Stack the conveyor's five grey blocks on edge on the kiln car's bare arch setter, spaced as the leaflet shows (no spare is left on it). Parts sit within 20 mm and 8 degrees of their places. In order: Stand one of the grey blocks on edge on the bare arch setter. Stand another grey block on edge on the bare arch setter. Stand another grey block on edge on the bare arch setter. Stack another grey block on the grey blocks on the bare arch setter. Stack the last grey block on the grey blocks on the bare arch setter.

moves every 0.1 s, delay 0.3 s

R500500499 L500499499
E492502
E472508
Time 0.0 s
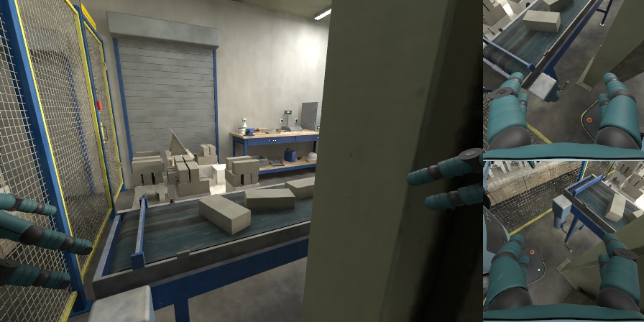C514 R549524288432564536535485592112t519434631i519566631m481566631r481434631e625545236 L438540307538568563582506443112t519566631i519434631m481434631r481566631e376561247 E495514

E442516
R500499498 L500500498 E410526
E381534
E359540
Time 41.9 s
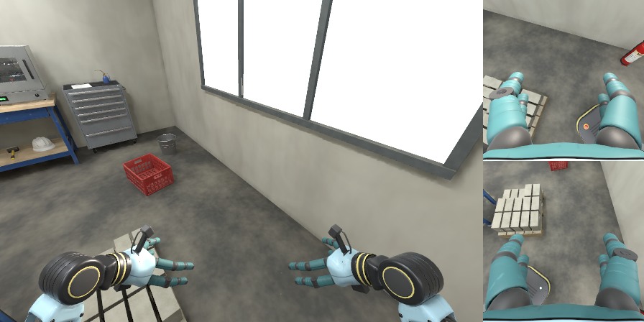C531 R549623328460571558583500556112t519434631i519566631m481566631r481434631e582623232 L453623328540571558582500443112t519566631i519434631m481434631r481566631e419623233 E500531

B536484516
B540483517
B543481519
B546480520
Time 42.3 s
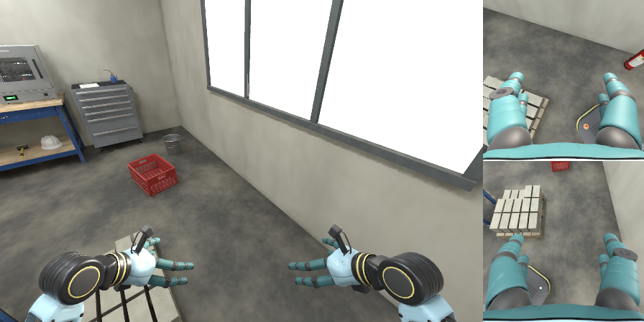C531 R549623328460571558583500556112t519434631i519566631m481566631r481434631e583623234 L453623328540571558582500443112t519566631i519434631m481434631r481566631e420623234 E500531

B549479522
B552479523
B554477524
B556476524
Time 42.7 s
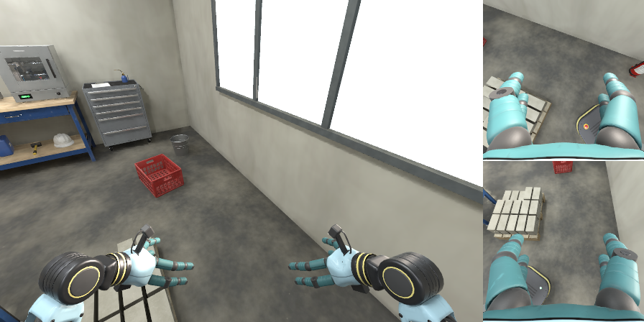C531 R549623328460571558583500556112t519434631i519566631m481566631r481434631e582623232 L453623328540571558582500443112t519566631i519434631m481434631r481566631e419623232 E500531

B559475525
B561475526
B562474528
B563474528
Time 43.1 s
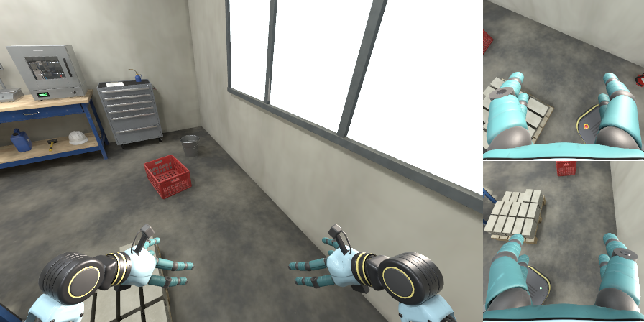C531 R549623328460571558583500556112t519434631i519566631m481566631r481434631e582623232 L453623328540571558582500443112t519566631i519434631m481434631r481566631e419623232 E500531

B565473528
B566473529
B567472530
B567472530
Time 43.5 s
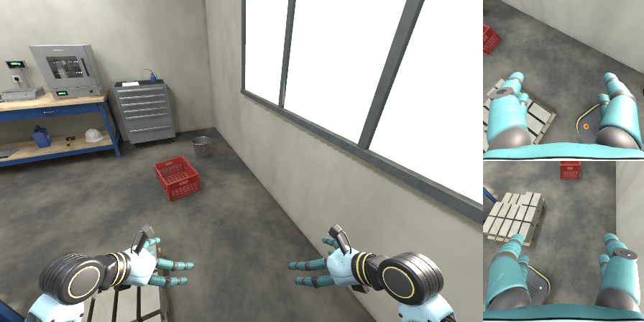C531 R549623328460571558583500556112t519434631i519566631m481566631r481434631e582623231 L453623328540571558582500443112t519566631i519434631m481434631r481566631e419623232 E500531

B567472529
B568472529
B568472530
B567472530
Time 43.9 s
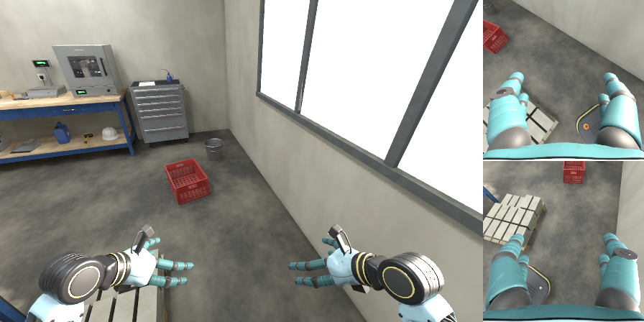C531 R549623328460571558583500556112t519434631i519566631m481566631r481434631e582623231 L453623328540571558582500443112t519566631i519434631m481434631r481566631e419623232 E500531

B566472529
B566472529
B565473528
B564473528
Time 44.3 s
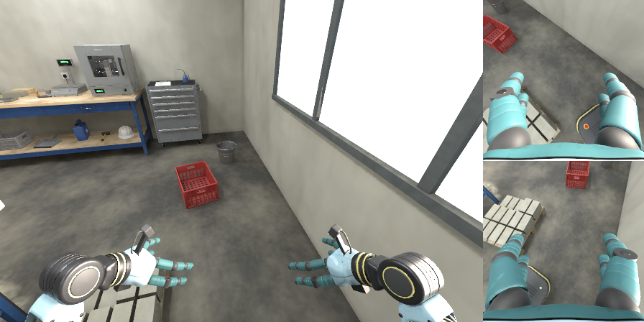C531 R548623328460571558583500556112t519434631i519566631m481566631r481434631e583623236 L453623328540571558582500443112t519566631i519434631m481434631r481566631e420623235 E500531

B562474527
B561475527
B559475526
B557476525
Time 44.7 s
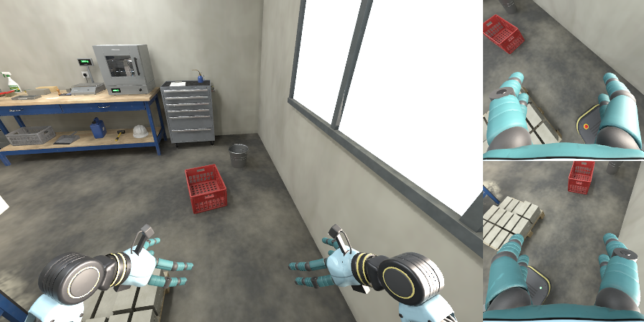C531 R548623328460571558583500556112t519434631i519566631m481566631r481434631e582623231 L453623328540571558582500443112t519566631i519434631m481434631r481566631e419623232 E500531

B554477524
B552478522
B549479521
B546480520
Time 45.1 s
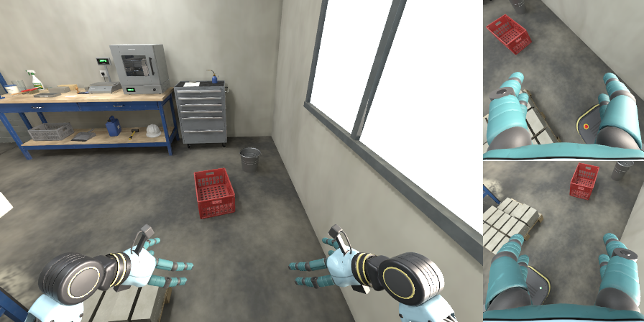C531 R548623327460571558583500556112t519434631i519566631m481566631r481434631e582623231 L453623328540571558582500443112t519566631i519434631m481434631r481566631e419623232 E500531

B543482520
B541483518
B537484516
B534485515
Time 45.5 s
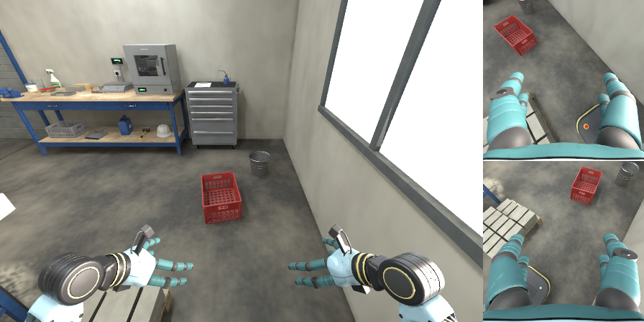C531 R548623327460571558583500556112t519434631i519566631m481566631r481434631e582623231 L453623328540571558582500443112t519566631i519434631m481434631r481566631e419623231 E500531

B530487514
B527488512
B523490510
B519492508
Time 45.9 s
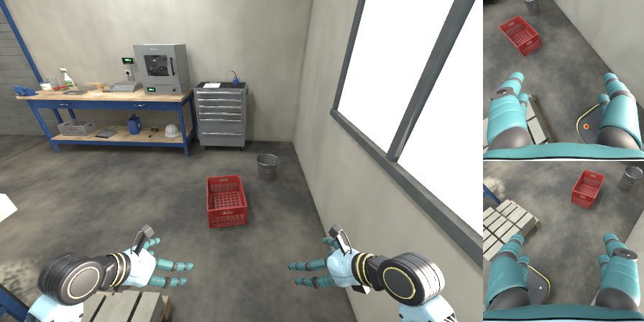C531 R548623327460571558583500556112t519434631i519566631m481566631r481434631e582623231 L453623328540571558582500443112t519566631i519434631m481434631r481566631e419623231 E500531

B516493507
B512495505
B508496504
hold
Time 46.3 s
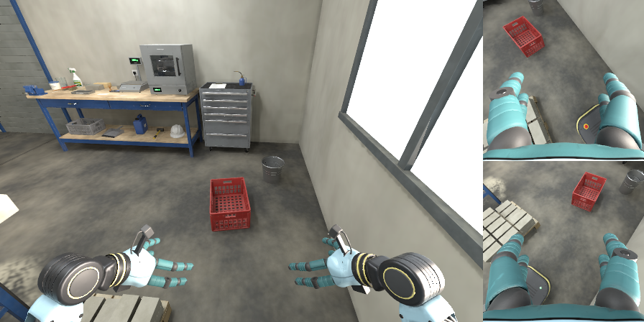C531 R548623327460571558583500556112t519434631i519566631m481566631r481434631e582623230 L453623328540571558582500443112t519566631i519434631m481434631r481566631e419623231 E500531

B502499501
B504498503
B508494507
B511491511
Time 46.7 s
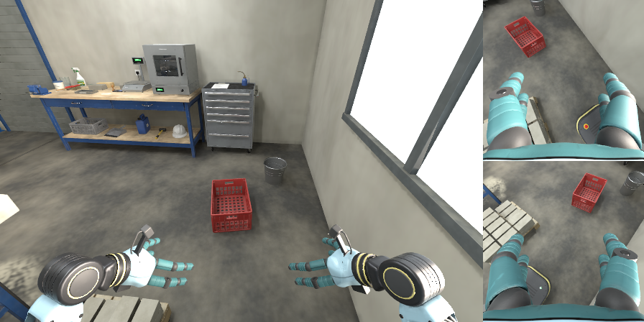C531 R548623327460571558583500556112t519434631i519566631m481566631r481434631e582623230 L453623328540571558582500443112t519566631i519434631m481434631r481566631e419623231 E500531

B515488514
B520486517
B524483521
B527481524
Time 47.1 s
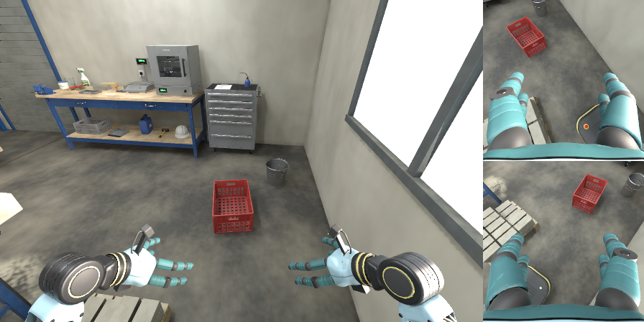C531 R549623328461571558583500556112t519434631i519566631m481566631r481434631e583623233 L453623328540571558582500443112t519566631i519434631m481434631r481566631e420623233 E500531

B530478527
B534476530
B538474534
B541471537
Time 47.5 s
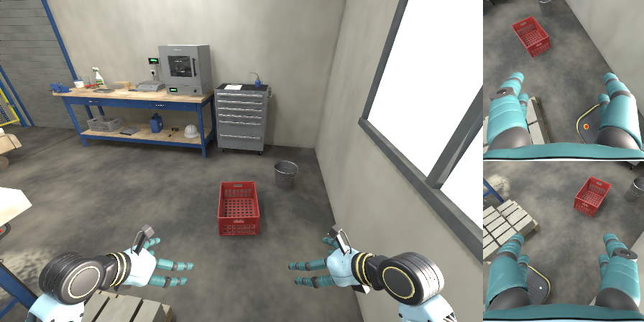C531 R549623328460571558583500556112t519434631i519566631m481566631r481434631e582623232 L453623328540571558582500443112t519566631i519434631m481434631r481566631e419623233 E500531

B543469539
B546468541
B549466543
B552464545
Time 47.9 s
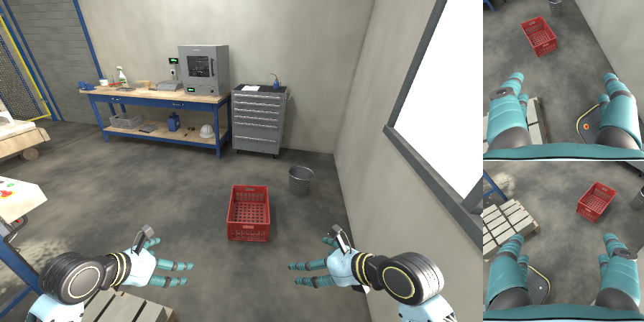C531 R549623328460571558583500556112t519434631i519566631m481566631r481434631e584623235 L453623328540571558582500443112t519566631i519434631m481434631r481566631e421623234 E500531

B554463547
B556462549
B558461551
B559460552
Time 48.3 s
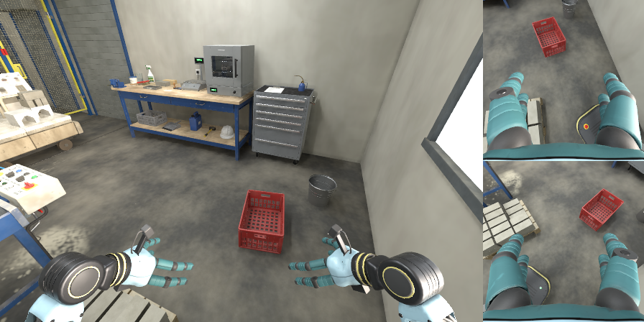C531 R549623328460571558583500556112t519434631i519566631m481566631r481434631e584623236 L453623328540571558582500443112t519566631i519434631m481434631r481566631e421623234 E500531

B560459553
B561458554
B562458555
B562458555
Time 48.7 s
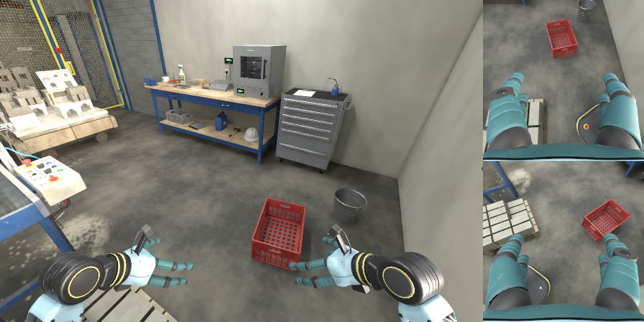C531 R548623328460571558583500556112t519434631i519566631m481566631r481434631e582623232 L453623328540571558582500443112t519566631i519434631m481434631r481566631e419623232 E500531

B563458555
B563458555
B562458555
B561458554
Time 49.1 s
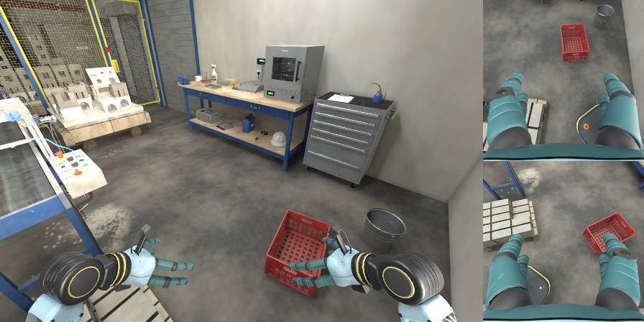C531 R548623328460571558583500556112t519434631i519566631m481566631r481434631e582623232 L453623328540571558582500443112t519566631i519434631m481434631r481566631e419623232 E500531

B561458553
B560459552
B558461551
B556462550
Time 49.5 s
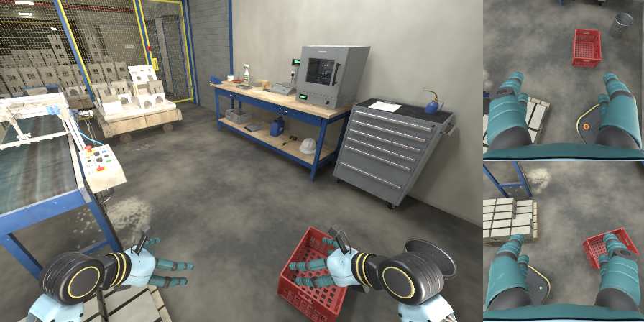C531 R548623328460571558583500556112t519434631i519566631m481566631r481434631e582623231 L453623328540571558582500443112t519566631i519434631m481434631r481566631e419623232 E500531

B554463548
B552464546
B550465544
B548467542
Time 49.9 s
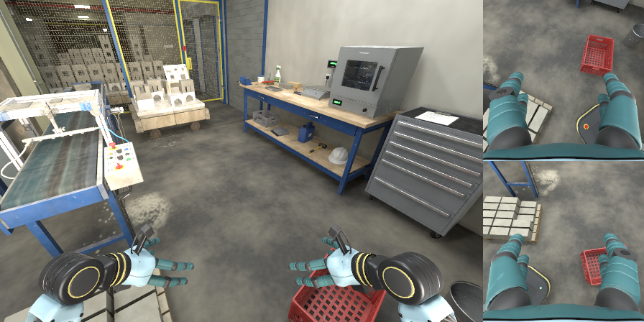C531 R548623328460571558583500556112t519434631i519566631m481566631r481434631e582623231 L453623328540571558582500443112t519566631i519434631m481434631r481566631e418623232 E500531

B545469540
B542471537
B538473534
B535475531
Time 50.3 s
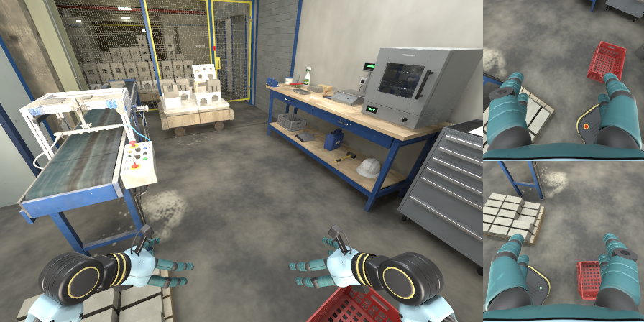C531 R548623328460571558583500556112t519434631i519566631m481566631r481434631e582623231 L453623328540571558582500443112t519566631i519434631m481434631r481566631e418623232 E500531

B532477529
B528480525
B524482522
B521485519
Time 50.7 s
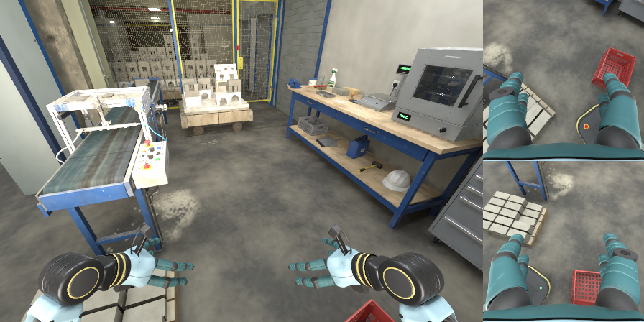C531 R548623327460571558583500556112t519434631i519566631m481566631r481434631e582623231 L453623328540571558582500443112t519566631i519434631m481434631r481566631e419623231 E500531

B517488515
B513491511
B509493508
B505496505
